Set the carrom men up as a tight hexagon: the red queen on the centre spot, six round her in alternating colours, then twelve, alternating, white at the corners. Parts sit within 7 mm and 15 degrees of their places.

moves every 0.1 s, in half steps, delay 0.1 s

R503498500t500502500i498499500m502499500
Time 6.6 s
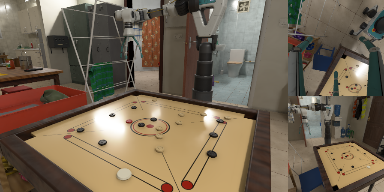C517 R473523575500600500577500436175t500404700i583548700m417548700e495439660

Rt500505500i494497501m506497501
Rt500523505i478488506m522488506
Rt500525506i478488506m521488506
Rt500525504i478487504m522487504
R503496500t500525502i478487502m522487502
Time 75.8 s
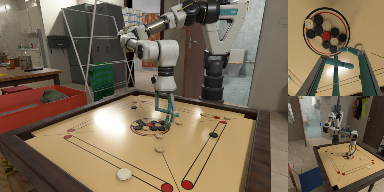C517 R523578407500600500600500506047t500553654i516509700m484509700e480491484

R591494562500468500500
R593506564500468500500
R584512558500470500500
R558510541500478500500
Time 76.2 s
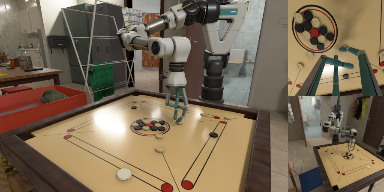C517 R534578415500600500598500521047t500553654i516509700m484509700e481492485

R533504524
hold
hold
hold
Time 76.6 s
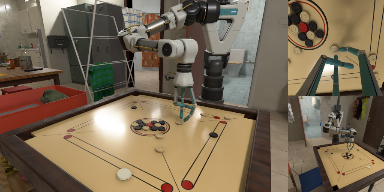C517 R540579419500600500596500528047t500553654i516509700m484509700e481493484

hold
R501510501
R500520500
R490520498500502500500
R478512491500506500500
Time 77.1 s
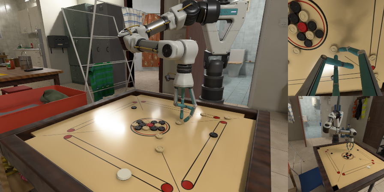C517 R540581419500600500596500528047t500553654i516509700m484509700e482494485

R455504479500516500500
R436500467500526500500
R425500464500532500500
R426498468500534500500
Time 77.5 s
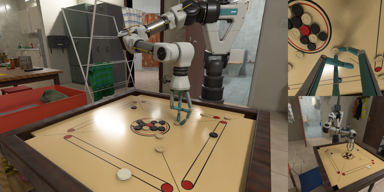C517 R533582415500600500598500520047t500553654i516509700m484509700e481493486

R440496477500528500500
R458496487499520501500
R476498495
R489498500
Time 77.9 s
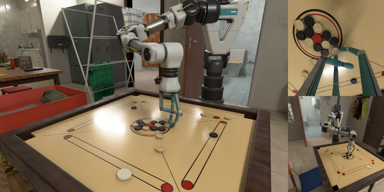C517 R524582411500600500600500505047t500553654i516509700m484509700e480491487

hold
hold
hold
R507482502500506500500
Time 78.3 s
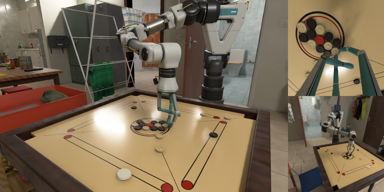C517 R522582411500600500600500504047t500553654i516509700m484509700e479491487

R509468497500512500500
R502462476500524500500
R489466450500536500500
R476480421500544500500
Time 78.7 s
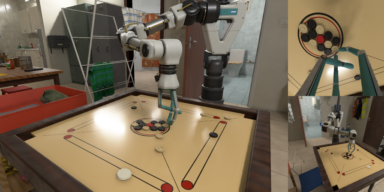C517 R523578408500600500600500494047t500553654i516509700m484509700e480491485

R466494403500548500500
R464504400500550500500
R469510408500548500500
R479508437500534500500
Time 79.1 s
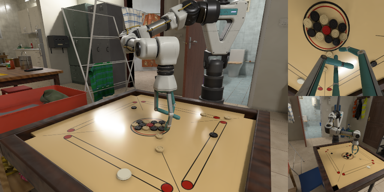C517 R517578393501600500595500468047t500553654i516509700m484509700e486495476

R488504467499520501500
hold
hold
hold
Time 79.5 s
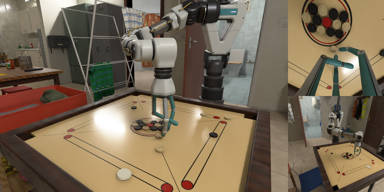C517 R515579389500600500592500460047t500553654i516509700m484509700e488497473

hold
R503510503
R503520503
R494520505500502500500
R481514509500506500500
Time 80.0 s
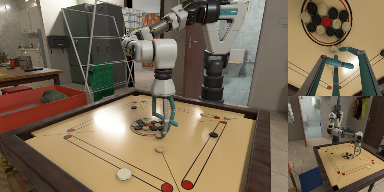C517 R516581389500600500592500460047t500553654i516509700m484509700e488497474

R463504516500518500500
R447500522500530500500
R435496528500540500500
R431496532500544500500
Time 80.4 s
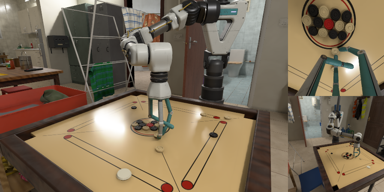C517 R508582392500600500586500448047t500553654i516509700m484509700e485496477

R434496535499544501500
R442496538499542501500
R455496534500534500500
R471496527500524500500
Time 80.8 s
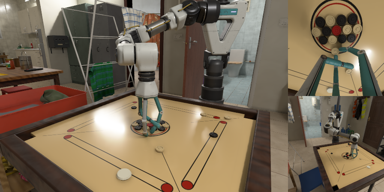C517 R499582396500600500573500432047t500553654i516509700m484509700e481493484

R485496517500514500500
R495498510
hold
hold
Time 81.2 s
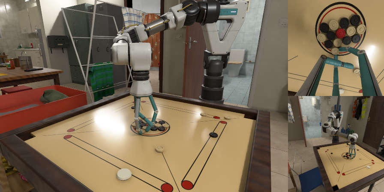C517 R497582399500600500568500426047t500553654i516509700m484509700e480492485

hold
R510482496500496500500
R523468492500490500500
R547462489500480500500
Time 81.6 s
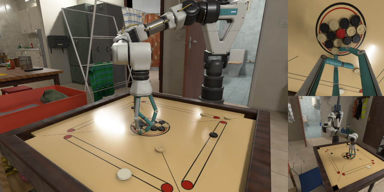C517 R498580398500600500569500428047t500553654i516509700m484509700e480492485

R572468490500474500500
R601478490500468500500
R621486488500466500500
R635492489500466500500
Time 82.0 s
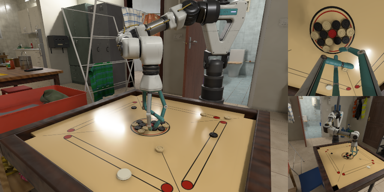C517 R513577396500600500580500441047t500553654i516509700m484509700e483493481

R638494486500466500500
R640498489500466500500
R639498487500466500500
R640498489500466500500
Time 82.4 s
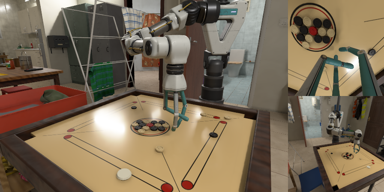C517 R532577394500600500589500454047t500553654i516509700m484509700e489499473

R639496487500466500500
R642498488500466500500
R639502487500466500500
R629508489500464500500
